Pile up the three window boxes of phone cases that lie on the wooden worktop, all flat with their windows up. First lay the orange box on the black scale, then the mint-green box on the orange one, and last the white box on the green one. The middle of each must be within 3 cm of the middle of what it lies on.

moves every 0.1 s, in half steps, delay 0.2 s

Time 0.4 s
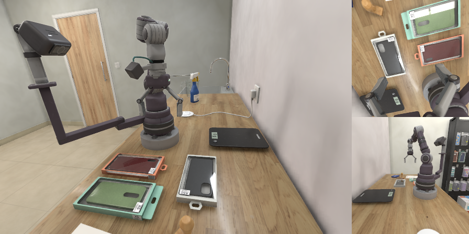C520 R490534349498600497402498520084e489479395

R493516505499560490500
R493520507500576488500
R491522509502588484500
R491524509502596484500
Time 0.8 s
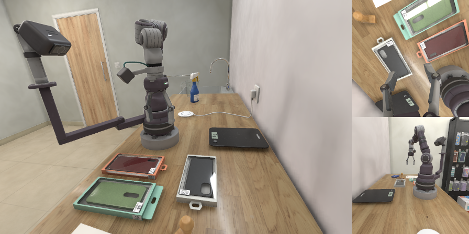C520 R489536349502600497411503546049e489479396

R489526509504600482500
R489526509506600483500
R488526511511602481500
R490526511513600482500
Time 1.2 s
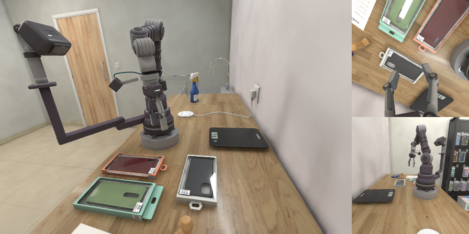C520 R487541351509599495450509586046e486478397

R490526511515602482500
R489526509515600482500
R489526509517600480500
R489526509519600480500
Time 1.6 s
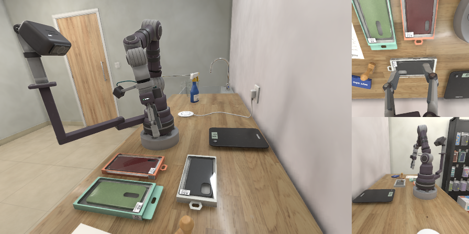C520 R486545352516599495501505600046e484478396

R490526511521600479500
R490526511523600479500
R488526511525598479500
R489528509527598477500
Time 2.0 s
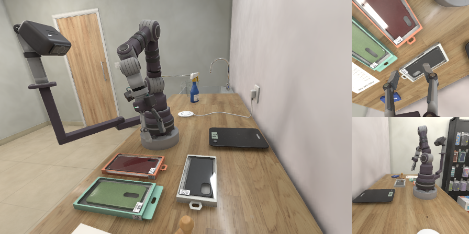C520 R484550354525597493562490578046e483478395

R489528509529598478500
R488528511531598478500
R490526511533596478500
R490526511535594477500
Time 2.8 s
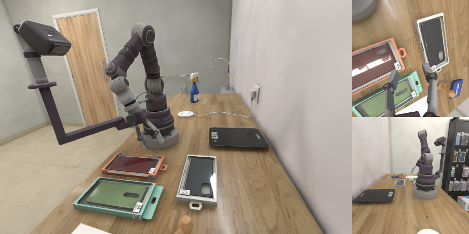C520 R480559357540591490586459469046e478482387

R490528511544590476500
R488530511546590476500
R489530509548588476500e472532470
R489530509548582476500
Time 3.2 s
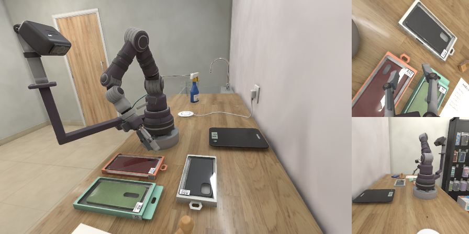C520 R479564359548587489550463421046e474485382

R491528509543574478500
R493526507539562481500
R493522505532552486500
R495518503524538489500
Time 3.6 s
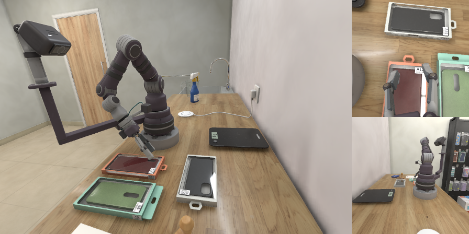C520 R477568360553584488508482402046e469491377

R497516504515526492500
R498512502509514495500
hold
R498502500502502500500
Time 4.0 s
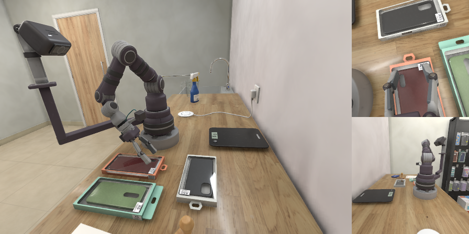C520 R476572361557581487480499402046e465494375

R500500500
hold
hold
R512506498
R525512495
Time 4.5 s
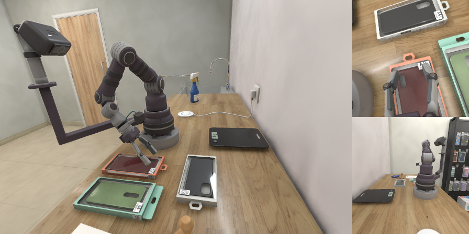C520 R476573361557581488479500402046e465495375

R539520493
R545524492
R543528494
R535528495
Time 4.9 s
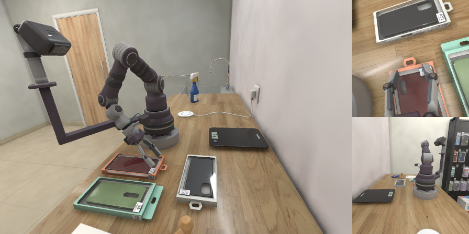C520 R480575360557581488479500402046e466495373

R525526495
R514522498
R506518499
R502512500
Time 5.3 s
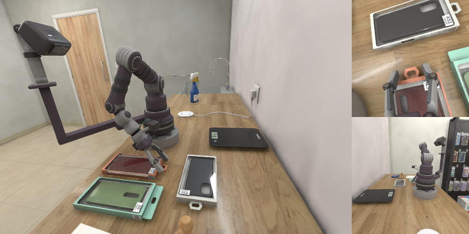C520 R486580360557581488479500402046e469498371

hold
hold
hold
R500500500500500500474
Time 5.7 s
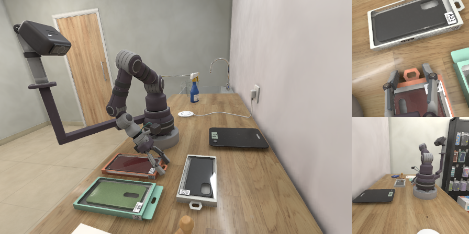C520 R487582360557581488479500402046e469501369

hold
hold
hold
hold
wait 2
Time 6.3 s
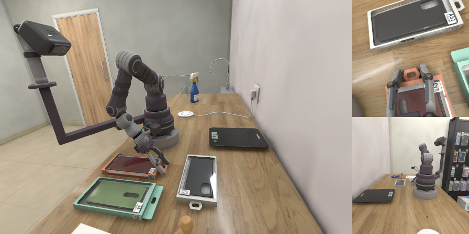C520 R487582360557581488479500402032e469501369

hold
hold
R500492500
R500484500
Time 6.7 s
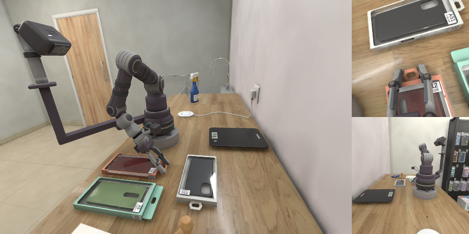C520 R487582360557581488479500402031e469501369

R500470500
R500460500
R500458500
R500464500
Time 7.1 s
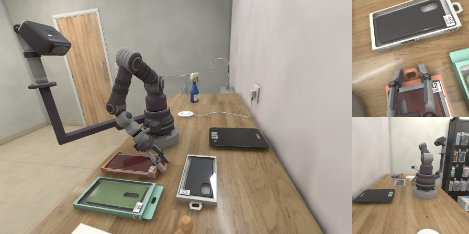C520 R487579360557581487479500402031e469499370

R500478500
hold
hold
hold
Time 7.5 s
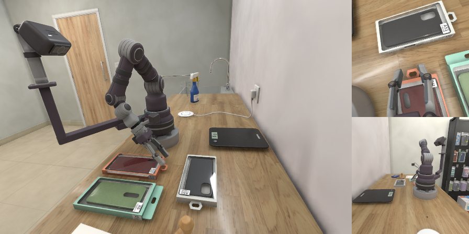C520 R487573359557582487479500402032e471493374

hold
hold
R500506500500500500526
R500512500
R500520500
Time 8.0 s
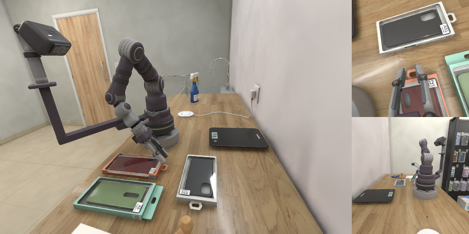C520 R487573360557581488479500402020e471493374

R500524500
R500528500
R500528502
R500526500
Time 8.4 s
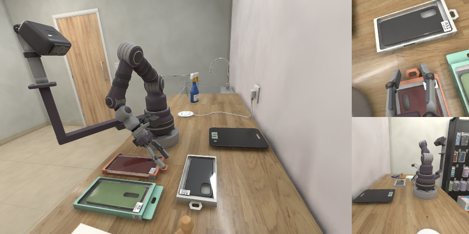C520 R487576360557581488479500402043e470495372

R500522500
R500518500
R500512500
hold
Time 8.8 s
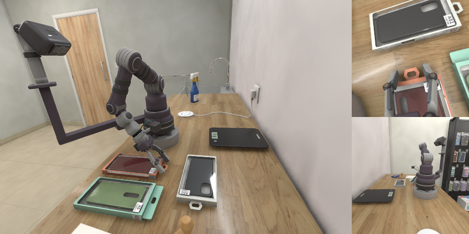C520 R487580360557581488479500402046e469499370

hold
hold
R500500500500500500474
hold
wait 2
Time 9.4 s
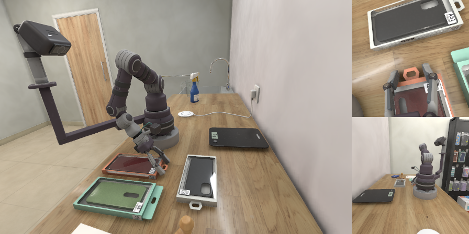C520 R487582360557581488479500402046e469500369

hold
hold
hold
hold
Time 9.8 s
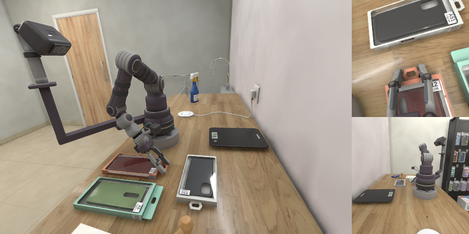C520 R487582360557581488479500402031e469500369

R500496500
R500488500
R500476500
R500464500
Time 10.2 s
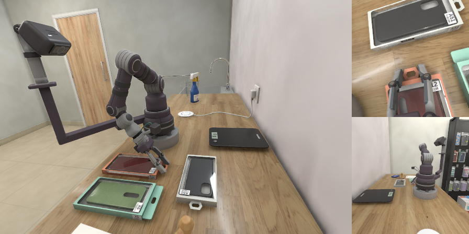C520 R487581360557581488479500402031e469500369

R500458500
R500460500
R500472500
R500484502
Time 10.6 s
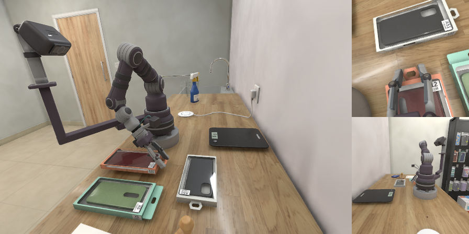C520 R487575360557581487479500402031e470496372

hold
hold
hold
R506496503500498500500
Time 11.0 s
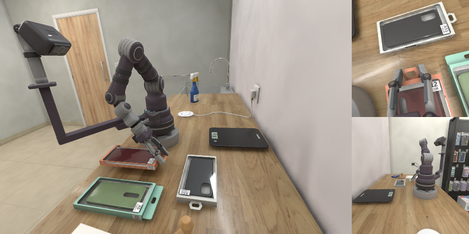C520 R487573360557581488479500402031e470493374

R513494506500494500500
R528492514500488500500
R545490524500482500500
R564490535500474500500
R580492547500466500500
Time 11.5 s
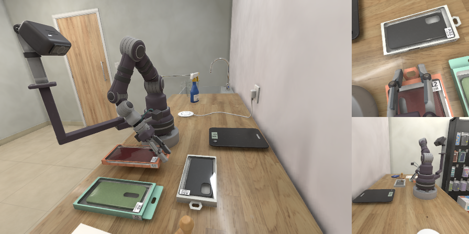C520 R490572361557581490483500402031e472492375

R593494557500458500500
R600494564500454500500
R602496568500452500500
R601496572502450500500
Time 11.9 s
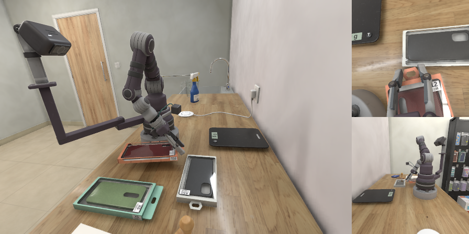C520 R501570368558581499499500400031e479489377

R601496574500450500500
R599496576500450500500
R596498578500448498500
R594498579500448498500
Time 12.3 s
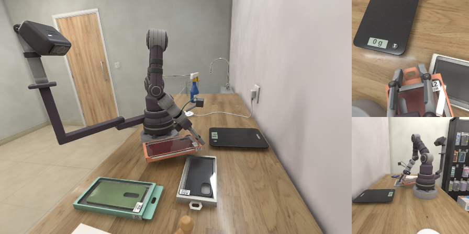C520 R520570381555582518531500405031e489487381

R590498581500446498500
R588498583500446500500
R583500584500446500500
R583500584500446500500
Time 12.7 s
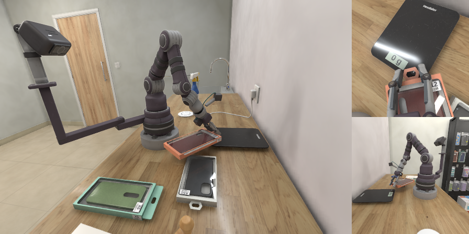C520 R536570395547582534559500419031e499488385

R577500583502446500500
R572500580502448500500
R565502573500450498500
R558506566500454498500
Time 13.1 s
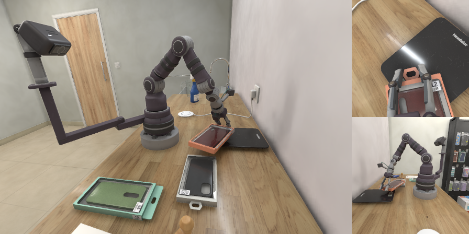C520 R550570409533582547582501443031e508491389

R550508559500460498500
R544510550500464500500
R536512543500468500500
R529518536500474500500
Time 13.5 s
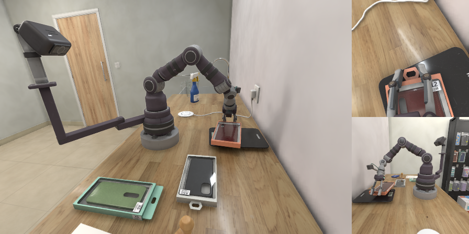C520 R559571420520581555594500466031e516499393

R521522525500482500500
R510526514500490500500
R505522505
R502518502
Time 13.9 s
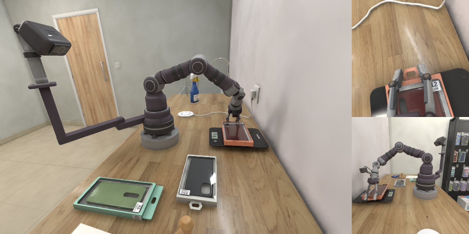C520 R564574426511581557598500481031e521507395

hold
R500504500500500500515
hold
R500500498500500500500
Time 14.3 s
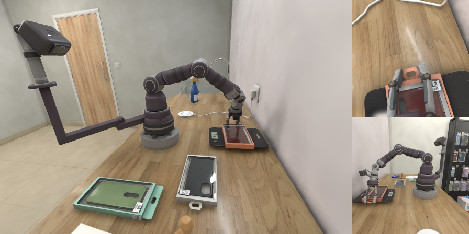C520 R564577426511581557598500482031e523510396

hold
R500500500
hold
hold
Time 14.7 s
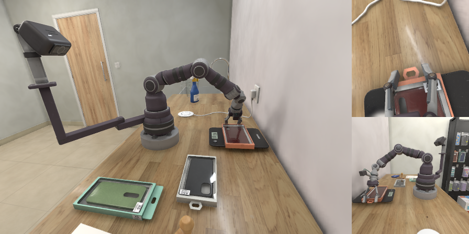C520 R564577426510581557598500482046e523510396

hold
R500492500
R500484498
R497470494496504499500
R490460485494508497500
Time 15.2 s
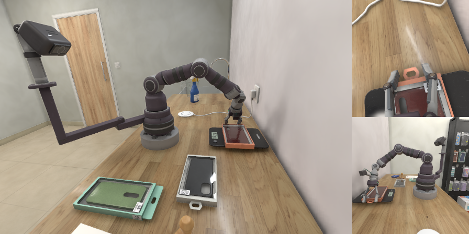C520 R564576426511581557598500482046e522510396

R479462465487518494500e471434508
R467468445481526491503
R456476425477536489500
R445482412476544487500
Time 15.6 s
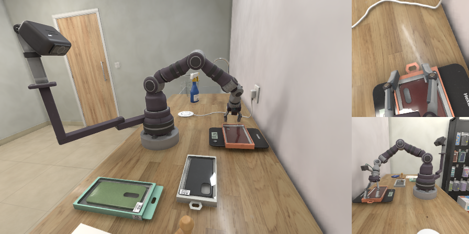C520 R562571423516584552597497476046e520503396

R437488403476548487500
R431490400476550485500
R427492397480552485500
R423494397484552484500
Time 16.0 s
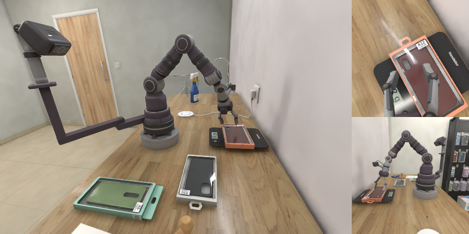C520 R553567408534588534587485453049e510490397

R419498396488552484500
R417498398490552485500
R413500397494550483500
R409500397498550484500
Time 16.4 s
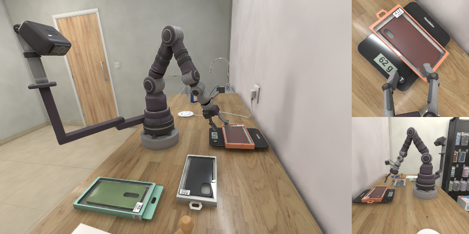C520 R540566390550586513567472431049e501483395

R405502398502550484500
R403502400506548487500
R398502401510546487500
R396504403514546488500
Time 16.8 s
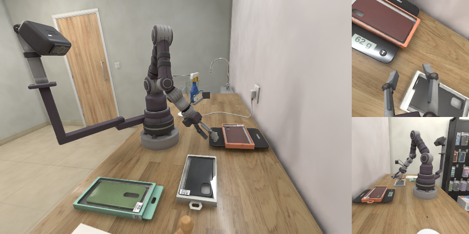C520 R525566373560580497541466415049e493484387

R394504407515544490500
R391506409517544492500
R389508412521542495500
R390512416523540497500
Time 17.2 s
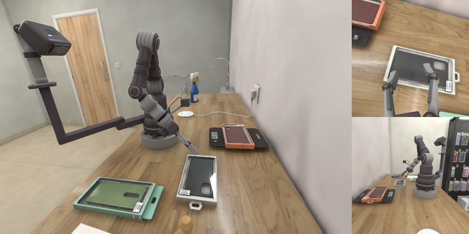C520 R507566357563577486514471405049e483488378

R397514425522536499500
R408516435520532501500
R424518447518528502500e462542481
R441520460514522504500
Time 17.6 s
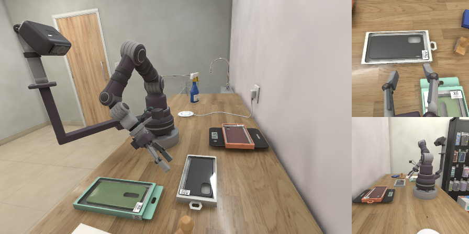C520 R489568343561577482492484402049e472494373

R461520473510514503500
R476518483506508501500
hold
hold
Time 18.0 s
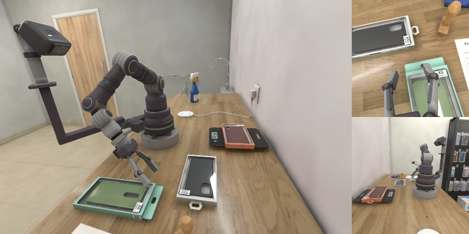C520 R479571337558580481480491402049e466501370

hold
hold
R504506499
R510512497
R517520496500502502500
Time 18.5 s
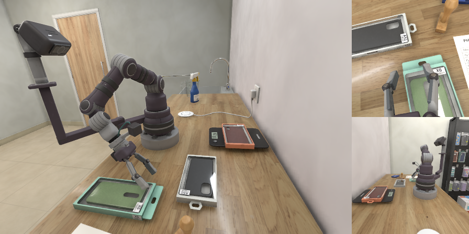C520 R479572336558580481479492403049e465503369

R521526495
R521530497
R517530496500500500500
R510526497
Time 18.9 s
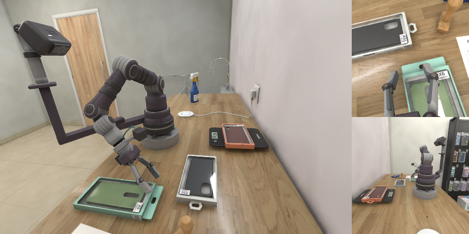C520 R481576335557580481479492403049e466504368

R506522499
R502518500
R500512500
R500506500
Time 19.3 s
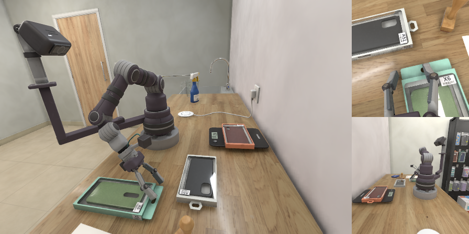C520 R483580335557580481479492403049e467507367

hold
hold
hold
R500500500500500500480
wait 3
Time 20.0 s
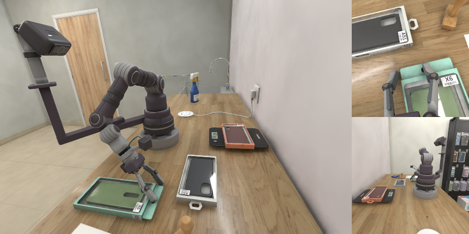C520 R483581335557580481479492403049e467508366

hold
hold
hold
hold
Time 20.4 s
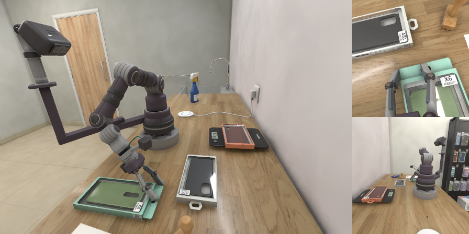C520 R483581335557580481479492403041e467508366

R500496500
R500490500
R500476500
R500464500
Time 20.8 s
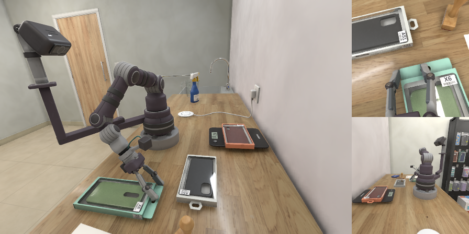C520 R483581335557580481479492403040e467508366

R500458500
R500460500
R500470500
hold
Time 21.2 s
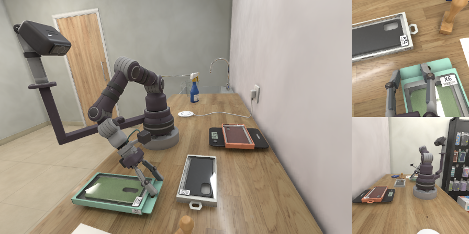C520 R483576335557580481479492403040e468504368

hold
hold
hold
R502492502500498500500
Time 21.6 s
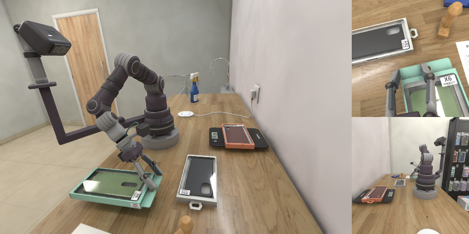C520 R483572335557580481479492403040e468502369

R507486507500496500500
R519480521500490500500
R531478537500484500500
R547478555500476500500
R559480571500470500500
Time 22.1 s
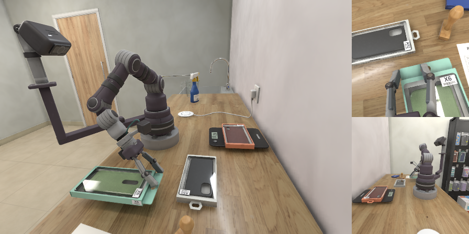C520 R485571336558580482481492402040e469500370

R571482586500464500500
R578486595502460500500
R579488600502456500500
R581492602502454500500e552470531
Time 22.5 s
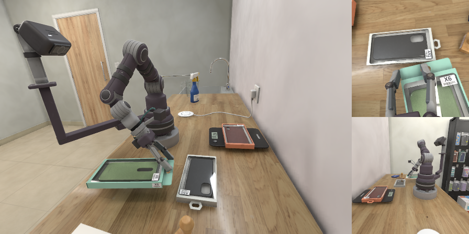C520 R494567347559580491496491400040e475493373

R579494604500454500500
R578496606500452500500
R577496603500452500500
R577496603502452500500
